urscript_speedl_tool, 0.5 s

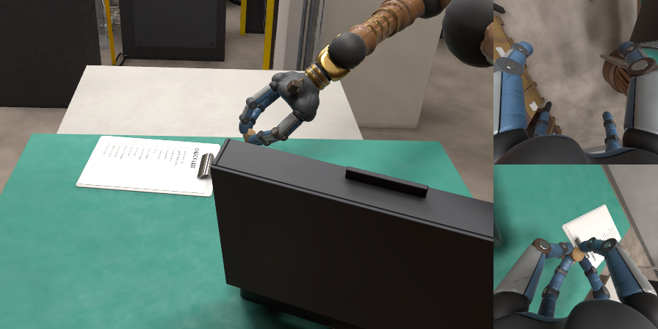R 46 681 1124, -72 66 -22, -29 0 96, 25, tips 0 -21 178, 23 -1 178, 0 23 178, -22 0 179. L 451 535 326, -10 99 2, -51 -7 86, 195, tips 0 110 179, 110 0 179, 0 -110 179, -110 0 179. Camera 814, 3 56 82, 100 -5 0

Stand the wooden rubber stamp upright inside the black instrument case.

speedl(in_tool([0.076, -0.104, -0.117, 0.00, 0.00, 0.00]), a=5) # right
rq_move(243) # right
set_thumb([0.000, 0.003, -0.001]) # right
set_index([-0.004, 0.002, -0.002]) # right
set_middle([0.003, -0.004, -0.001]) # right
set_ring([0.004, -0.001, -0.004]) # right
speedl(in_tool([-0.001, 0.000, 0.000, 0.00, 0.00, 0.00]), a=5) # left
rq_move(0) # left
set_thumb([0.000, 0.000, 0.000]) # left
set_index([0.000, 0.000, 0.000]) # left
set_middle([0.000, 0.000, 0.000]) # left
set_ring([0.000, 0.000, 0.000]) # left
